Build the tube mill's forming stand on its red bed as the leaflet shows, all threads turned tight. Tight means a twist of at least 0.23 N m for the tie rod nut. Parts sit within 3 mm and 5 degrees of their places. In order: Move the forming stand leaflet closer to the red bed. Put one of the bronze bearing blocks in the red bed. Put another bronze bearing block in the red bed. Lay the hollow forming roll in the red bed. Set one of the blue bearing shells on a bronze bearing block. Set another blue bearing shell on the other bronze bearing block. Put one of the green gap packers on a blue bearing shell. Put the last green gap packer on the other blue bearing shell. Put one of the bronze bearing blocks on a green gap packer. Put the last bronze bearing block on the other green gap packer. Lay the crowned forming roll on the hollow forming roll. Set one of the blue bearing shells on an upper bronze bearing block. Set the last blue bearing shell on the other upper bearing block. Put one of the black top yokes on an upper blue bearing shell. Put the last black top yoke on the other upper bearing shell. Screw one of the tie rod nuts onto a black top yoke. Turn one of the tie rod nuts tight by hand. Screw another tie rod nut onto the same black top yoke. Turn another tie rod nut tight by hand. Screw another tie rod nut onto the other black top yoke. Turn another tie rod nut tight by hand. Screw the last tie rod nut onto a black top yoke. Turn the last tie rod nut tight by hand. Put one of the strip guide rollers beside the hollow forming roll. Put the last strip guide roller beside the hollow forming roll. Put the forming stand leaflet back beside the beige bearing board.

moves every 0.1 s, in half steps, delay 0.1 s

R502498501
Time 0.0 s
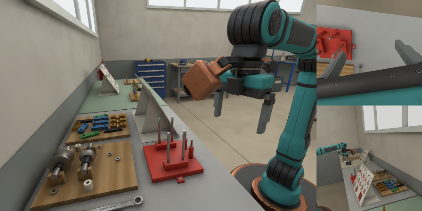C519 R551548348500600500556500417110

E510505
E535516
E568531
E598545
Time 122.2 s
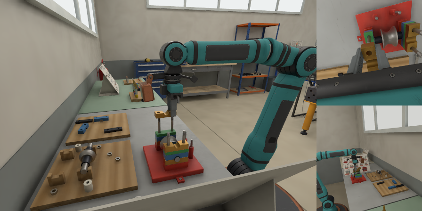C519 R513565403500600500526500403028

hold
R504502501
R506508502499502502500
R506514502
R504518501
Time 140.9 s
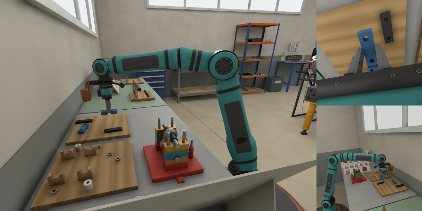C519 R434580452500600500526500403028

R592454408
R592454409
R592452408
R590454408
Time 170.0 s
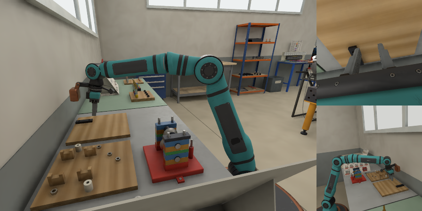C519 R408587460483598495526499403039

R444530547
R465532532
R483520516
hold
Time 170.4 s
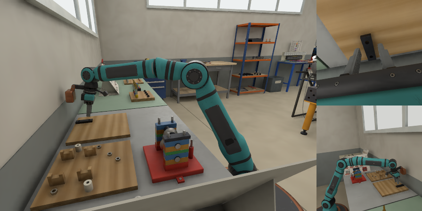C519 R396593470480598494526500403039

R500500500
hold
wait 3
R503494497
hold
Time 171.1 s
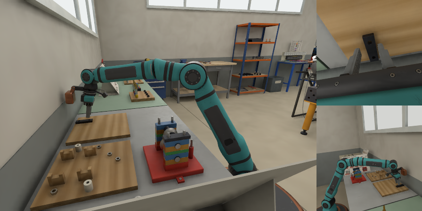C519 R395594471480598495526500403039

hold
hold
hold
R503518497
R503538497
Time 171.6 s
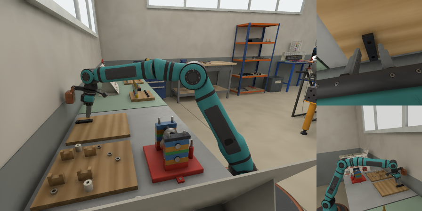C519 R395594470480598495526500403039

R503546497
R502536499
R502518499
R502506499
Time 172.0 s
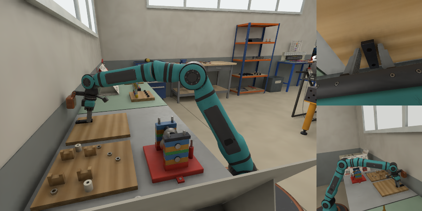C519 R395602470480598495526500403039

hold
hold
hold
R502496499499500502462
hold
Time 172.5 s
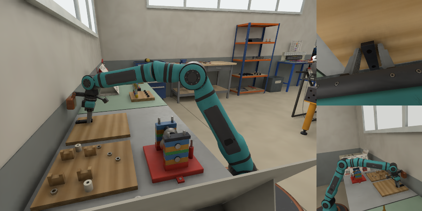C519 R395602470480598495526500403039

hold
hold
R502484499
R502464499
R517444492
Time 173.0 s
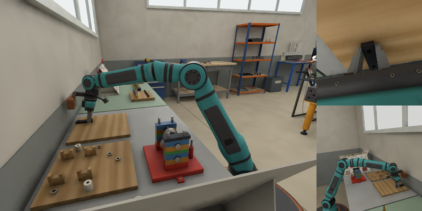C519 R395602470480598494526500403028

R539436477
R568440462
R591448448
R605454441
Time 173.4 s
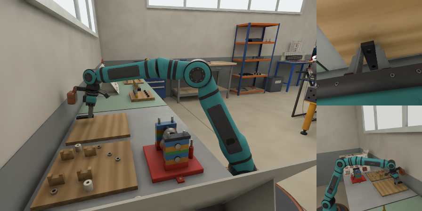C519 R401593467480598495526500403028

R612460437
R615464433
R617464434
R617464434
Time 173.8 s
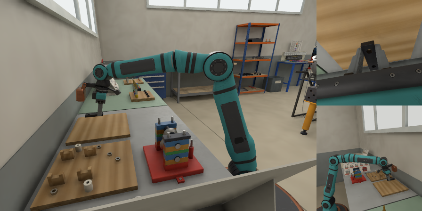C519 R420586456479598495526500403028

R617464434
R617464434
R617464434
R617464434
